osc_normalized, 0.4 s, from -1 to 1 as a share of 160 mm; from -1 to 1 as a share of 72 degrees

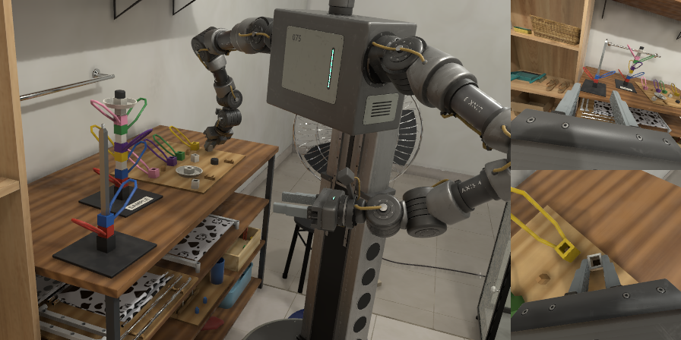R -48 -771 34, 1 -66 -75, -100 -1 0, 23. L 379 235 267, 57 -82 -8, -82 -57 0, 54. Base. Camera 1026 981 703, -57 -75 -35, -81 58 8

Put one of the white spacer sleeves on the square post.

[0.027, 0.015, 0.191, 0.000, 0.000, 0.000, 1.00, 0.000, 0.000, 0.000, 0.000, 0.000, 0.000, 0.02, 0.000, 0.000, 0.000]
